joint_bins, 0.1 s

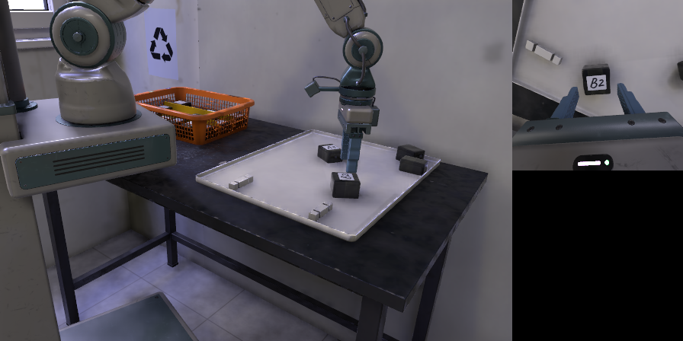R joints 33 42 -8 103 10 35 -9, 462 -321 81, 0 0 -100, 61 79 0, 63. Torso joints 522. Base. Camera -158 -853 379, 54 75 -38, 82 -58 3

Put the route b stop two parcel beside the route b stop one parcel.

128 128 128 128 128 128 128 147 128 128 128 128
